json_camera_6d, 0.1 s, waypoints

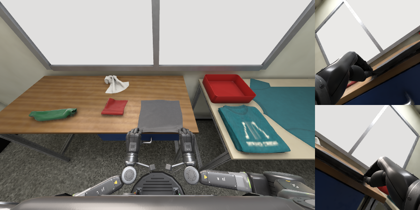R 133 156 624, -3 -31 95, -1 -95 -31, 0, tips 13 39 125, 17 50 125, 3 48 126, -13 47 122, -28 49 109. L -103 156 623, 4 -31 95, -2 95 31, 0, tips 15 -41 125, 24 -49 125, 3 -48 126, -12 -47 122, -28 -49 109. Base. Head 0 49. Camera 1445, 0 -66 -75
{"right": {"position": [0.133, 0.156, 0.624], "rotation": [-1.000, 0.019, -0.023, -0.011, -0.952, -0.306], "gripper": 0.000, "thumb": [0.013, 0.039, 0.125], "index": [0.017, 0.050, 0.125], "middle": [0.003, 0.048, 0.126], "ring": [-0.013, 0.047, 0.122], "little": [-0.028, 0.049, 0.109]}, "left": {"position": [-0.103, 0.156, 0.623], "rotation": [0.999, 0.029, -0.029, -0.018, 0.951, 0.309], "gripper": 0.000, "thumb": [0.015, -0.041, 0.125], "index": [0.024, -0.049, 0.125], "middle": [0.003, -0.048, 0.126], "ring": [-0.012, -0.047, 0.122], "little": [-0.028, -0.049, 0.109]}, "base": [0.000, 0.000, 0.000], "head": [-0.001, 0.849]}

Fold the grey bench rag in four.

{"right": {"position": [0.134, 0.133, 0.617], "rotation": [-1.000, 0.017, -0.012, -0.014, -0.978, -0.209], "gripper": 0.000, "thumb": [0.018, 0.064, 0.115], "index": [0.019, 0.037, 0.120], "middle": [0.004, 0.041, 0.122], "ring": [-0.013, 0.048, 0.122], "little": [-0.028, 0.049, 0.109]}, "left": {"position": [-0.106, 0.132, 0.617], "rotation": [0.999, 0.033, -0.025, -0.027, 0.977, 0.212], "gripper": 0.000, "thumb": [0.017, -0.064, 0.115], "index": [0.020, -0.037, 0.120], "middle": [0.004, -0.041, 0.123], "ring": [-0.012, -0.047, 0.122], "little": [-0.028, -0.050, 0.109]}, "base": [0.000, -0.001, 0.000], "head": [-0.001, 0.848]}
